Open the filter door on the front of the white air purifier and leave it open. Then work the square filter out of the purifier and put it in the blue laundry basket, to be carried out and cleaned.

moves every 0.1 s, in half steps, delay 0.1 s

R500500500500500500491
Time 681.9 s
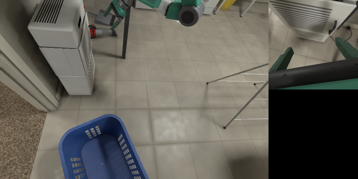C559 R478642451441579483456486589110e584588414

R499506506498504504500
R497516514495510508485
R491530524491518512500
R488540533488524519485
R485548540488528522500
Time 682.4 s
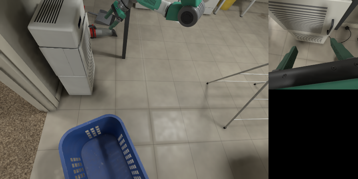C559 R477646454435574485464488593076e584588413

R485554544486528523489
R482558547483526522500
R478560551483526525500
R478554549485524521500
R483546541487520517500
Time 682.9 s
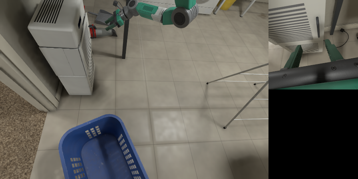C559 R472660466419558492487496599060e577591413

R491530527493512511500
R497514514
R499504503
hold
hold
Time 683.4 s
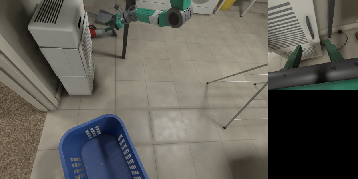C559 R470665470415552496494500600060e572594416

hold
R496502498500500500493
R472514494
R446526489497498499490
R422538487
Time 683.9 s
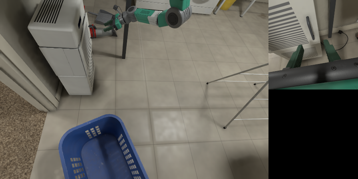C559 R467666469415552495494500600043e570595416

R413546486500498500493
R420546489
R431540491
R447532495499500498500
R463524497
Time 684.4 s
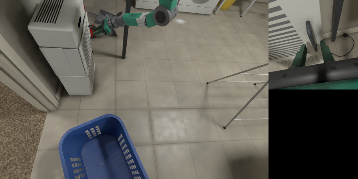C559 R448676467415552494493500600035e556599424

R482514497
hold
R500500500
R500500500500500500465
hold
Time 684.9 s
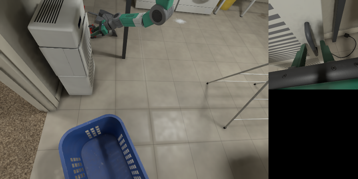C559 R445679467415553494493501600032e552600426

hold
hold
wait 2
R515500498500504500500
R531500497500510500500
R555500494500516500500
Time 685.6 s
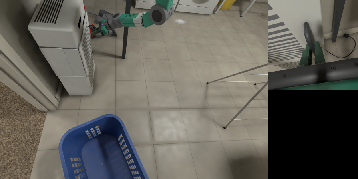C559 R445679467415552495494500600010e552600426

R575500491500520500500
R595500483500526500500
R612500475499530498500
R617500465497534499500
R615500457497534499500
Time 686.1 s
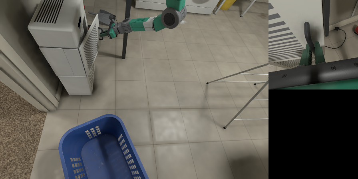C559 R464679465416552512514500599010e568595414

R608500450500534500500
R605500442500534500500
R600500433498534501500
R596500426497534499500
R589502419497534499500
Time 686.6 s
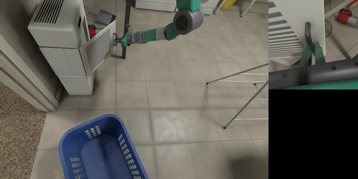C559 R491679452423552537543500590010e572583386

R583502413497534499500
R577502408497534499500
R569502403497534499500
R560502396497534499500
R553502392497534499500
